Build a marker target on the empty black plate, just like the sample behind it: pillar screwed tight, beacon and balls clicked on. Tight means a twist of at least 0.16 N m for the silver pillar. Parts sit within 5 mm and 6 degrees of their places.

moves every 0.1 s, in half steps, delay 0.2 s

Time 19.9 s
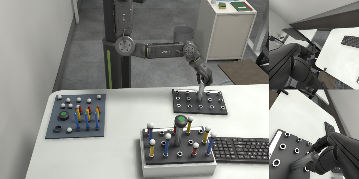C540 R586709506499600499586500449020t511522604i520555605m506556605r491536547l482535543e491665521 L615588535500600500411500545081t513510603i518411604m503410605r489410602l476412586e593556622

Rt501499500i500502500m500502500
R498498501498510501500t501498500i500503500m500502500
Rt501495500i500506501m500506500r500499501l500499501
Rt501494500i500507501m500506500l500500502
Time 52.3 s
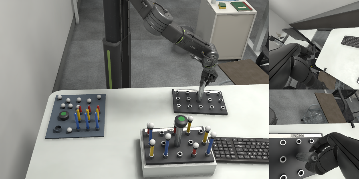C540 R587710506470594481580535549023t512521604i520556605m505556605r492534550l482533545e522618493 L615589535500600500411500545081t513510603i518411604m503410605r489410602l476412586e593556622

R503496497499646498500t503519495i499493499m500492497r500501498l500501499
R501496497499646498500
R501496497499646498500
R498498496498646501500e513518512
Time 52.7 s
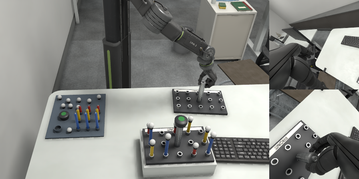C540 R587710506466594505593535486023t511520604i520555605m505556605r492534549l482533544e522616492 L615589535500600500411500545081t513510603i518411604m503410605r489410602l476412586e593556622

R497498499498646501500t507519495i498495498r499501499l500501499
R497498499498646501500
R497498499498642501500t507516496m500494497e521524520
R498496501498618501500t502506499i500498500m500498499r501500500
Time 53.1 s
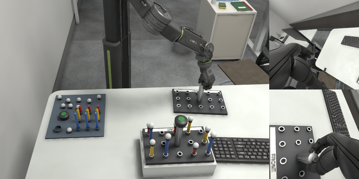C540 R587710505480594528554535423023t509520604i520555605m505556605r492535548l482534543e522619493 L615588535500600500411500545081t513510603i518411604m503410605r489410602l476412586e593556622

R501496502498586501500t500499500i501500500m501500500r501499501l500499501
R501496502500550500500i501501500m500501500
R499498503501524502500t501498500i500502500m500502500
R497498503501510502500t501498500i500503500m500502500
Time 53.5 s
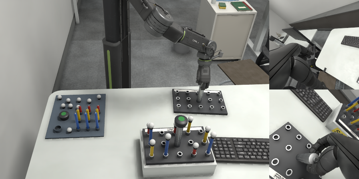C540 R587710505503594534493534406025t508519604i520555605m505557605r492535547l482534543e524622495 L615588536500600500411500545081t513510603i518411604m503410605r489410602l476412586e593556622

Rt501495500i500506500m500505500
Rt502495500i500508500m501507500r500500502l500500501
Rt503497500r499501504l501499504
Rm500502500r499499504
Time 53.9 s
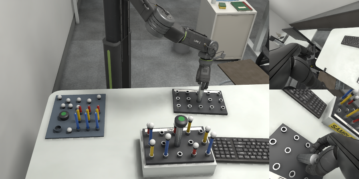C540 R587710505506594534483534407031t509516604i520559605m505560605r492534548l482534543e525623496 L616589535500600500411500545081t513510603i518411604m503410605r489410602l476412586e593556622

R499500503498496501500r500500502
R501498502494474500500t501501500r500500502l500500501
R502498504487444499500r500500502l500500501e506488498
R502496506480414498500l500500501
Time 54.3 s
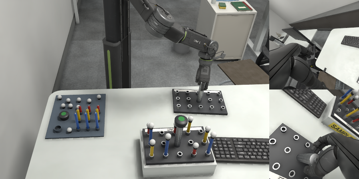C540 R587710505506594533483534407039t512513604i520565605m505565605r492534552l482533547e525623496 L616589535500600500411500545081t513510603i518411604m503410605r489410602l476412586e593556622

R504496509474392495500r500500502l500500501
R502496510470382491500l500500502e485476485
R500496511472376485500
R497498510475376482500
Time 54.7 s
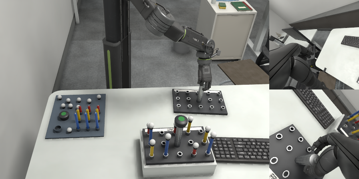C540 R587710505493597522529523407038t512514604i520565605m505565605r492534555l482533549e524619494 L616589535500600500411500545081t513510603i518411604m503410605r489410602l476412586e593556622

R495498509480378478500
R492498507485400480500e457488479
R492498507491426484500
R496498506496456491500
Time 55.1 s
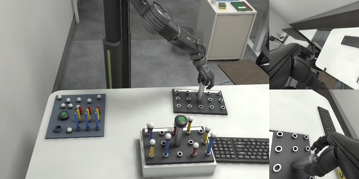C540 R588710506494600505579508439038t512514604i520565605m505565605r492534555l482533550e519617491 L616589535500600500411500545081t513510603i518411604m503410605r489410602l476412586e593556622

hold
hold
hold
hold
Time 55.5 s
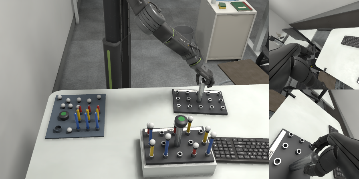C540 R587710506499600500595500468038t512514604i520565605m505565605r492534555l482533550e514616489 L616589535500600500411500545081t513510603i518411604m503410605r489410602l476412586e593556622

hold
Re485520500
Re466542501
Re451560503
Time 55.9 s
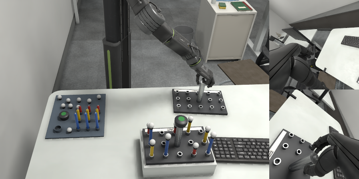C540 R587710506500600500595500469038t512514604i520565605m505565605r492534555l482533550e514616489 L616589535500600500411500545081t513510603i518411604m503410605r489410602l476412586e593556622

Re445568507
Re447572513
Re447572519
Re452574526
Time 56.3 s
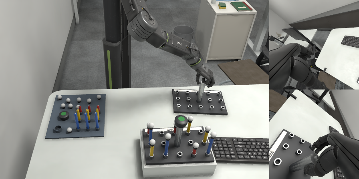C540 R587710506499600500595501469038t512514604i520565605m505565605r492534555l482533550e508623489 L616589535500600500411500545081t513510603i518411604m503410605r489410602l476412586e593556622

R498500501e455574532
Re457576537
Re462576544
Re465578551
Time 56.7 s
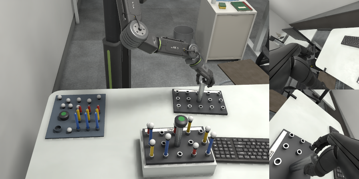C540 R587710506499600500595501469038t512514604i520565605m505565605r492534555l482533550e500635492 L616589535500600500411500545081t513510603i518411604m503410605r489410602l476412586e593556622

R498498501e469580560
Re472582570
R498498501e477584581
Re486584592
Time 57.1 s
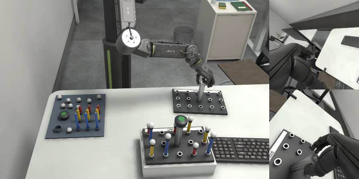C540 R588710506500600500595501469038t512514604i520565605m505565605r492534555l482533550e493647500 L616589535500600500411500545081t513510603i518411604m503410605r489410602l476412586e593556622

Re495580604
Re503570602
R496500502
hold
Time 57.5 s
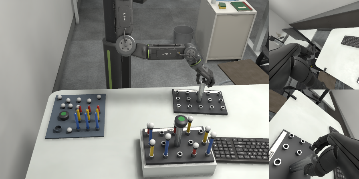C540 R587710506500600501595500469038t512514604i520565605m505565605r492534555l482533550e490660514 L616589535500600500411500545081t513510603i518411604m503410605r489410602l476412586e593556622

hold
hold
hold
hold
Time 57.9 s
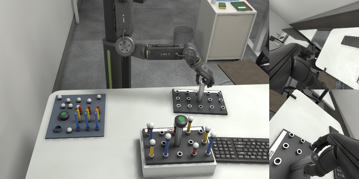C540 R587710506500600500595500469038t512514604i520565605m505565605r492534555l482533550e490666522 L616589535500600500411500545081t513510603i518411604m503410605r489410602l476412586e593556622

R497498503500470500500
R494500502500438500500e496468448
R494500500500404500500
R496498500500386500500
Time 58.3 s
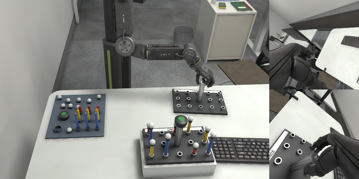C540 R587710506499600500597501476038t512514604i520565605m505565605r492534555l482533550e490665521 L616589536500600500411500545081t513510603i518411604m503410605r489410602l476412586e593556622

R497496497499376498500e547446435
R497494499501372497500
R500492500503368497500
R501492502504372498500t500503500i500498500m501497500e603454477
